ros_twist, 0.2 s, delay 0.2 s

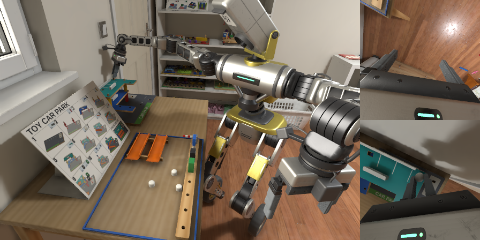R 252 -764 186, 35 -12 -93, -32 -95 1, 21. L 531 348 240, 0 0 -100, -75 66 0, 110. Base. Camera 901 355 613, -64 -57 -51, -67 74 2

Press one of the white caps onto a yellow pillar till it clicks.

right_twist: {linear: {x: 0.004, y: -0.001, z: -0.026}, angular: {x: 0.00, y: 0.00, z: 0.00}}
right_gripper: {position: 0.000}
left_twist: {linear: {x: 0.000, y: 0.000, z: 0.000}, angular: {x: 0.00, y: 0.00, z: 0.00}}
left_gripper: {position: 0.110}
cmd_vel: {linear: {x: 0.000, y: 0.000}, angular: {z: 0.00}}
